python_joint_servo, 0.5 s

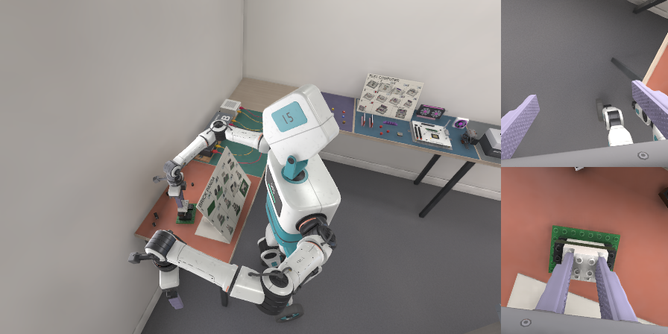R joints 89 39 -98 80 -90 81 53, 543 -247 907, 1 0 -100, -21 -98 0, 30. L joints 123 35 -111 72 -64 97 -146, 532 255 1148, 0 0 -100, 0 -100 0, 128. Torso joints 396. Base. Camera 400 600 2029, -17 -67 -73, -98 21 4
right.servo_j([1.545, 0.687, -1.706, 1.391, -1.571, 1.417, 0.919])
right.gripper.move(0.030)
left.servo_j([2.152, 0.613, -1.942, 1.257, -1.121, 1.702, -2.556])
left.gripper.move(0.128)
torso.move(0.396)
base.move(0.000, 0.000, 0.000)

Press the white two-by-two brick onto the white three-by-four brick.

right.gripper.move(0.047)
left.servo_j([2.152, 0.613, -1.943, 1.258, -1.122, 1.700, -2.556])
